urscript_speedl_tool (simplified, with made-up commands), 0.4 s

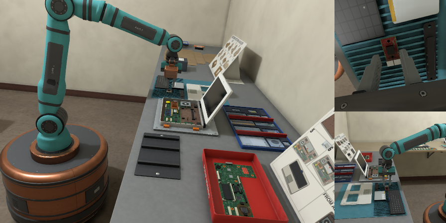R 54 441 1294, 0 100 0, 100 0 -4, 31. Camera 478, 4 43 90, 100 -9 0

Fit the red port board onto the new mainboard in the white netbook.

speedl(in_tool([0.002, 0.000, 0.041, 0.00, 0.00, -0.02]), a=5)
rq_move(202)
